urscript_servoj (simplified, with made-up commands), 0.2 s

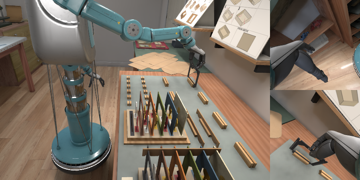R joints 62 6 -18 38 6 -56 20, 708 -246 966, 6 -1 -100, 98 -17 6, 8, tips 15 35 124, 21 58 126, 4 58 125. L joints -9 36 -64 61 -75 -32 138, 144 310 581, -1 0 -100, -100 0 1, 96, tips 15 12 123, 21 -106 124, 4 -106 125. Torso joints 399. Base. Camera 137 -1080 1317, 22 84 -49, 97 -22 5
right: servoj([1.0739, 0.1066, -0.3209, 0.6689, 0.1096, -0.9702, 0.3454])
right: rq_move(234)
right: set_thumb([0.015, 0.035, 0.124])
right: set_index([0.021, 0.058, 0.126])
right: set_middle([0.004, 0.058, 0.125])
left: servoj([-0.1560, 0.6337, -1.1193, 1.0698, -1.3076, -0.5554, 2.4124])
left: rq_move(0)
left: set_thumb([0.015, 0.012, 0.123])
left: set_index([0.021, -0.106, 0.124])
left: set_middle([0.004, -0.106, 0.125])
set_torso([0.399])
set_base([0.000, 0.000, 0.0000])

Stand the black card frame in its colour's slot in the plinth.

right: rq_move(255)
right: set_thumb([0.015, 0.040, 0.124])
right: set_index([0.021, 0.051, 0.126])
right: set_middle([0.004, 0.053, 0.125])
set_base([0.000, 0.000, 0.0001])
